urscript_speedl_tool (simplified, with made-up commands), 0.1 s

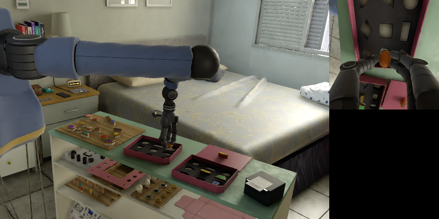R 46 726 1475, -1 100 -1, 42 1 91, 26, tips 0 -24 176, 15 24 178, -15 25 178. Base. Camera 798, 2 35 94, 100 -5 0

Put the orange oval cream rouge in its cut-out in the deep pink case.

speedl(in_tool([-0.009, 0.002, 0.057, 0.00, 0.00, 0.00]), a=5)
rq_move(237)
set_thumb([0.000, -0.024, 0.005])
set_index([0.000, 0.000, 0.000])
set_middle([0.000, 0.000, 0.000])
set_base([0.000, 0.000, 0.00])
